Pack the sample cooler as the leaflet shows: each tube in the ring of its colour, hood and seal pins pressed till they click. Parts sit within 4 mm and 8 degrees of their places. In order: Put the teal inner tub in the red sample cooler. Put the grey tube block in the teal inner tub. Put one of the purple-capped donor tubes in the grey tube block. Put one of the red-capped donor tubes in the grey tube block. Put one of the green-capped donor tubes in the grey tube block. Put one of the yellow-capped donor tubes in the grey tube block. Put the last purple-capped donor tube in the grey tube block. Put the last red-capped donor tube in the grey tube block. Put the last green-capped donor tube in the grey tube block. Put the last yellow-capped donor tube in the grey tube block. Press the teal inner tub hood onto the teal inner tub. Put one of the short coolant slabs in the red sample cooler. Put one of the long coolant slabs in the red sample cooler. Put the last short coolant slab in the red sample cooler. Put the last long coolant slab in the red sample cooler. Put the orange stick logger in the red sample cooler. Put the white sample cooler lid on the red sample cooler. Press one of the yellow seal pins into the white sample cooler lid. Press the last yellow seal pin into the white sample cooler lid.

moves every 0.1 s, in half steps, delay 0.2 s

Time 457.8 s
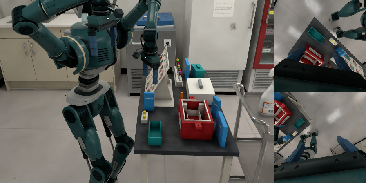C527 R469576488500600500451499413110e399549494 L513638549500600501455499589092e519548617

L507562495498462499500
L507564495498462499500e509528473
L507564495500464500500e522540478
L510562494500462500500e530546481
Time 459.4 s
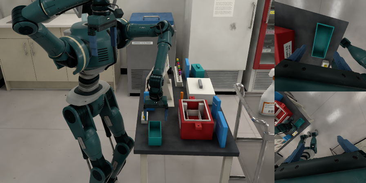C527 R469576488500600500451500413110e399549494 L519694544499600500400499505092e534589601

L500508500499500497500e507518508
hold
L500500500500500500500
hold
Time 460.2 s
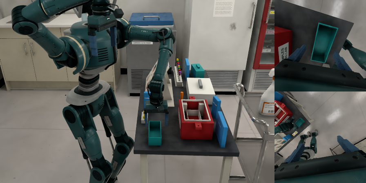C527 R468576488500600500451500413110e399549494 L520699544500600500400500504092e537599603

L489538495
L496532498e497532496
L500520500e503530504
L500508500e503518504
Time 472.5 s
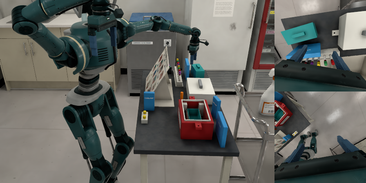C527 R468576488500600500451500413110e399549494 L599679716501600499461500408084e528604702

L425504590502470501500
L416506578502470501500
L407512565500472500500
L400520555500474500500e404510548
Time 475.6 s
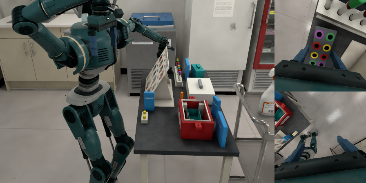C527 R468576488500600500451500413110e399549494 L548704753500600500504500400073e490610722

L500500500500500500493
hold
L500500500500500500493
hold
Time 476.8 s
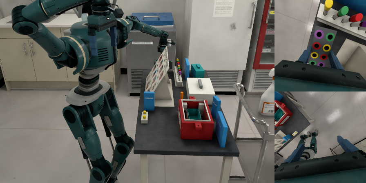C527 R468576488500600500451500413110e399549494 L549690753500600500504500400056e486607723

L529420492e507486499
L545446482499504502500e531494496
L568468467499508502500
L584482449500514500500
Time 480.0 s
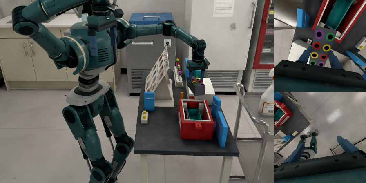C527 R468576488500600500451500413110e399550494 L581667601500600501401500488056e547604670

L480504389498520499500
L480512393498514499500
L482528403500510500500
L487548428
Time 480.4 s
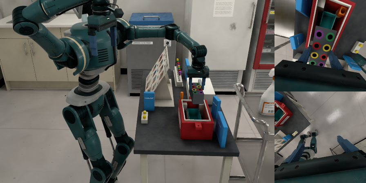C527 R468576488500600500451499413110e399550494 L577668577500600500400500505056e550605651

L492566462
L499568488
L501556498
L500536500
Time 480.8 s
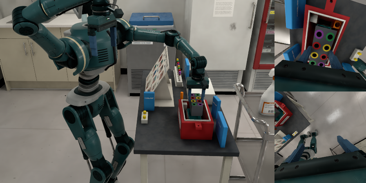C527 R468576488500600500451500413110e399550494 L574679565500600501400500508056e549610635

L500516500
hold
hold
hold
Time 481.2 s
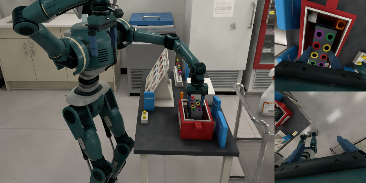C527 R468576488500600500451500413110e399550494 L574685565500600500400500508056e549614634

hold
L500502500501500507500
L499506502504500513500
L499508502
L500508500
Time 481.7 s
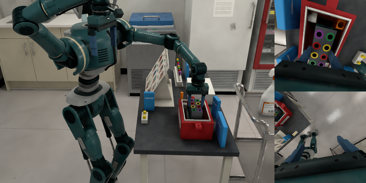C527 R468576488500600500451500413110e399550494 L574685565497600501400497508056e549614634

L502506496500500500500
L504504496
L504502496
L502500496498500499500
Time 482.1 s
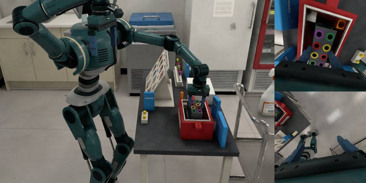C527 R468576488500600500451500413110e399550494 L574687564494600502400494508056e548616631

L498502499497500496500
L496506503497500492500
L496508504497500492500
L496506504
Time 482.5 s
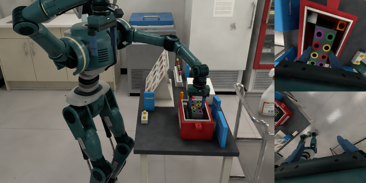C527 R468576488500600500451500413110e399550494 L575687564496600501400496508056e548616631

L496504503498500499500
hold
hold
hold
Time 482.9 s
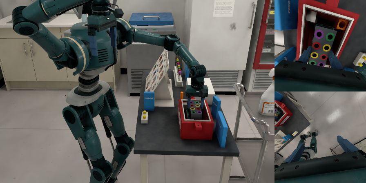C527 R468576488500600500451500413110e399550494 L574689565499600500400499508056e548616634

hold
L500512500
L500524500
L500536500
L502540501
L500536500501500498500
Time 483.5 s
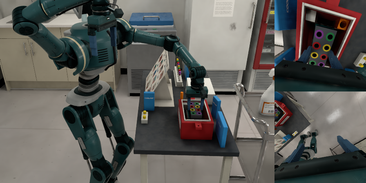C527 R468576488500600500451500413110e399550494 L574691565499600500400499508056e548617634

L500526500501500498512
hold
L500504500
hold
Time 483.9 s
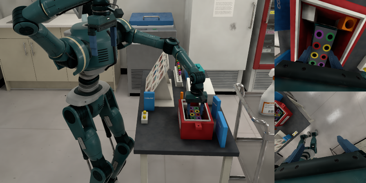C527 R468576488500600500451500413110e399550494 L574698565499600500400499508061e547621632

hold
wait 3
L500478500
L500456500500500500493
L501430503
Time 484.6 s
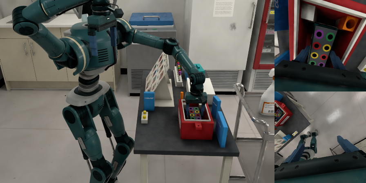C527 R468576488500600500451500413110e399550494 L574699565499600500400499508068e547621632

L500418509
L500420536500500500493
L498438566500498500500
L499462596500496500493
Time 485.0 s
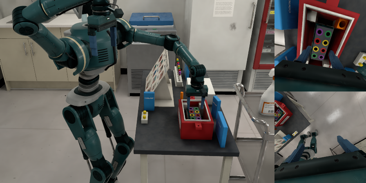C527 R468576488500600500451500413110e399550494 L574686565500600500400500508061e549615635

L499482609499494502500e498476606
L499496618499494502493e489482611
L499500618500492500500e480492611
L497502617502492501492e473498603
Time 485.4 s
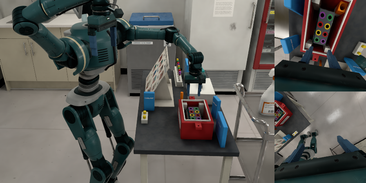C527 R468576488500600500451500413110e399550494 L574676583500600499400500505047e550609654

L498500615502492501500
L498498615502492501500
L497502617502492501500
L497500617500492500500
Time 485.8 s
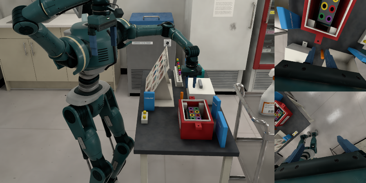C527 R469576488500600500451500413110e399549494 L574676607500600499400500500032e545607676

L497500617500492500500
L498498615502492501500
L498500615502494501500
L498500615500494500500
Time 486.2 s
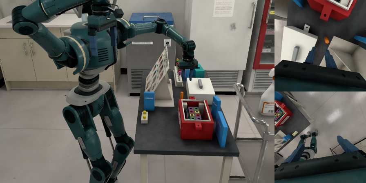C527 R468576488500600500451500413110e399549494 L573676632500600499400500494032e534606695

L499500616500492500500
L499498618502492501500
L497500617502492501500
L496500614502492501500
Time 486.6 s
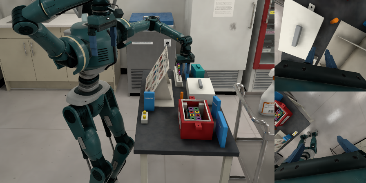C527 R468576488500600500451500413110e399549494 L573676656500600499401500489032e520605708

L498504615500492500500
L497516608
L497528595e470500516
L500536563503498499500e487504507
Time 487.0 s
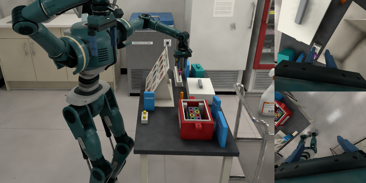C527 R468576488500600500451500413110e399549494 L573676680500600499401500483032e508603716

L501536534e502504501
L501522512e505500498
L499508502500500500500e503500499
Le502500501
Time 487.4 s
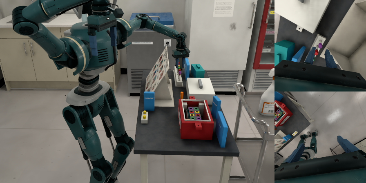C527 R468576488500600500451500413110e399550494 L573683694500600500402500482032e505603718

L500500500
hold
hold
L502518496
L502534492501500503500
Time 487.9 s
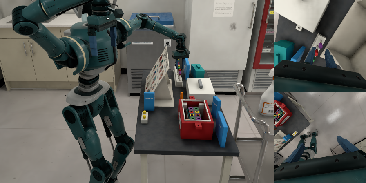C527 R468576488500600500451500413110e399550494 L572684695500600500402500482032e505603718

L501542494
L501536498
L500522500
L501508498
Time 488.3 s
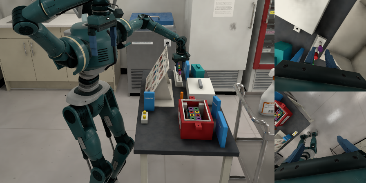C527 R469576488500600500451500413110e399550494 L573690694499600500402499482032e508604716

hold
hold
hold
L500500500500500500493
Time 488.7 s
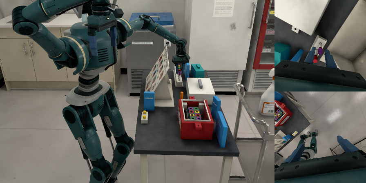C527 R468576488500600500451500413110e399550494 L573693694499600500402499482032e509604716

hold
hold
L500500500500500500493
hold
L500500500500500500493
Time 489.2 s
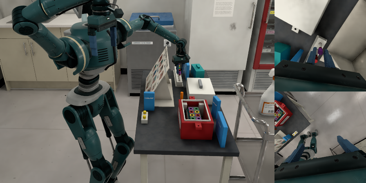C527 R468576488500600500451500413110e399550494 L573693694499600500402499482021e509604716

hold
L500500500500500500494
L499488502
L499468502500500500494
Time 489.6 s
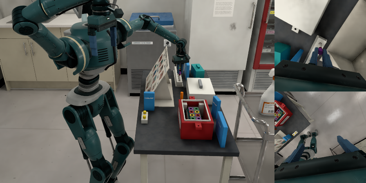C527 R468576488500600500451500413110e399550494 L573693694499600500402499482015e509604716

L500448500
L501436498
L500430500
L500430500
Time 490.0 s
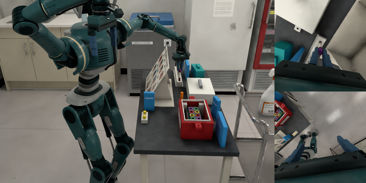C527 R468576488500600500451500413110e399550494 L573685694499600500402499482015e507603717

L500430500e484502510
L500430500e487504507
L499428493e494502504
L501428480e502500501
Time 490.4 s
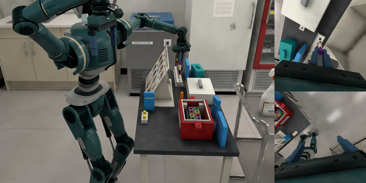C527 R468576488500600500451500413110e399550494 L573670694499600500402499482015e503602718

L501438453e514502494
L505454420500498500500
L506474395500496500500
L505490384500494500500
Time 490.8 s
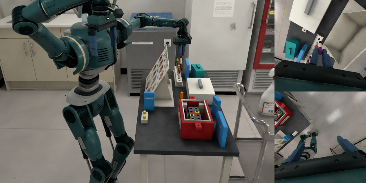C527 R468576488500600500451500413110e399549494 L573656687499600500402499482015e503603718

L503500383498494499500
L504504381498494499500
L506504382498492499500
L506504382500492500500e569498448
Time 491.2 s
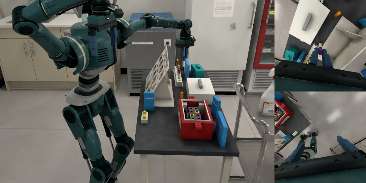C527 R468576488500600500451500413110e399549494 L574654663500600500403500478015e514603713

L505502384500494500500e566494439
L505502384498494499500e565496434
Re500502500 L505504384498492499500e561498428
L506504382498492499500e557498419
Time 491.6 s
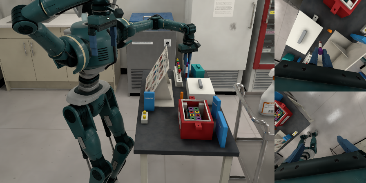C527 R469576488500600500451499413110e399549493 L574655639499600501404500473015e528602701

L504502381498494499500
L503502383500494500500
L503502383500492500500
L505504384498492499500
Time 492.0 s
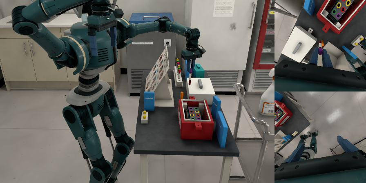C527 R468576488500600500451500413110e399549494 L575656614500600500405500468015e541602685

L505504384498494499500
L503504383498494499500
L503502383500492500500
L505502384500492500500
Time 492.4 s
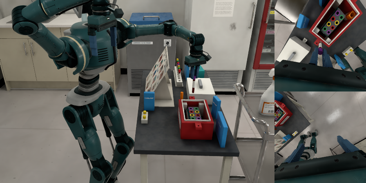C527 R468576488500600500451499413110e399549494 L576656590499600500407500463015e549603664

L505506384498494499500
L504514386499496497500
L503528401
L504548426
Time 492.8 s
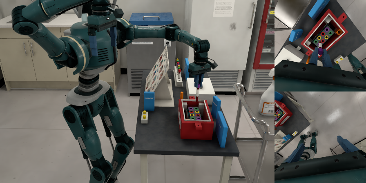C527 R468576488500600500451499413110e399549494 L576657565499600500409499458015e550603639

L504558457
L504556484
L503538499
L502518501
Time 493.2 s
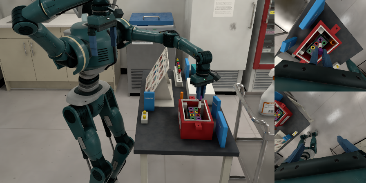C527 R468576488500600500451500413110e399549494 L576667552500600500409500457015e546607621

hold
hold
hold
hold
L500510500
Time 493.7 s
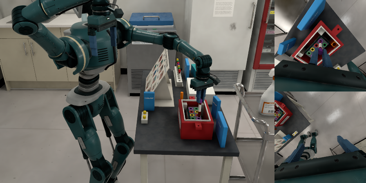C527 R468576488500600500451500413110e399549494 L577671552500600500409500458015e546610620

L498522499501498503500
L498530499
L501532498
L502544501
L500554500
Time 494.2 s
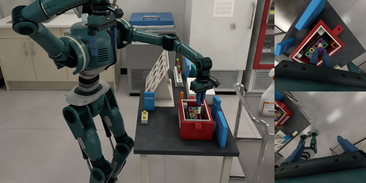C527 R468576488500600500451500413110e399549494 L576674551499600500410499457015e545612619

L501550498
L501538498
L500520500
hold
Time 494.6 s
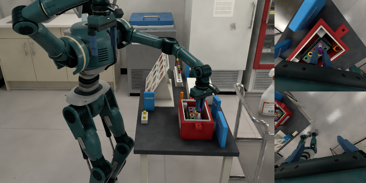C527 R469576488500600500451500413110e399549494 L577684551499600500410499457015e543616618

L500502500
hold
hold
hold
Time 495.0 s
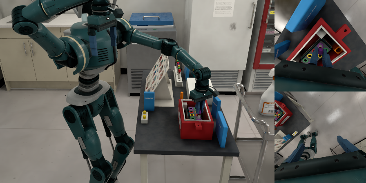C527 R468576488500600500451500413110e399549494 L577686551499600500410499457015e543618617

L500502500500500500510
hold
L500502500
hold
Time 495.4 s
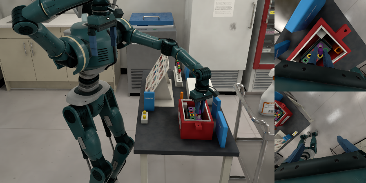C527 R468576488500600500451500413110e399549494 L577687551499600500410499457023e543618617

L500488500
L500468500
L498444508500500500507
L494430526
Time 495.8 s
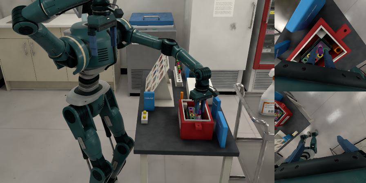C527 R468576488500600500451500413110e399549494 L577685551499600500410499457025e543618617

L486434554
L480456584
L477480607500500500500
L478496614e512488623
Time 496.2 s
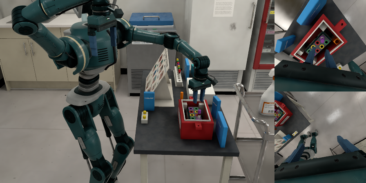C527 R468576488500600500451500413110e399549494 L575672559499600500410500457032e547611626

L477504616
L480508615
L481510618
L483510617
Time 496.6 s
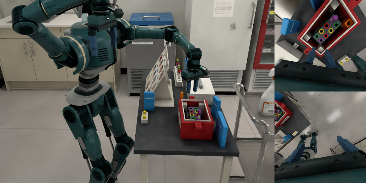C527 R468576488500600500451500413110e399549494 L570671582500600500410500457032e550608652

L487508619
L490508618
L490508618
L492508617
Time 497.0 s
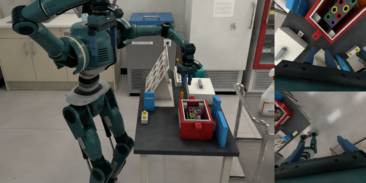C527 R468576488500600500451500413110e399549494 L567673607500600500410500457032e545608676

L494508618
L497506617
L499506616
L501506617
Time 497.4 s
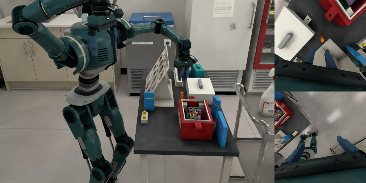C527 R468576488500600500451500413110e399549494 L566674631499600500410499457032e533607695

L504506616503502499500
L506506617
L508508618
L510506617
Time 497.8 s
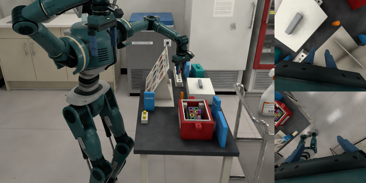C527 R468576488500600500451500413110e399549494 L567676656500600500409500458032e519605709

L511506615
L514506615e460498522
L516512615e472500515
L518520610e481500511
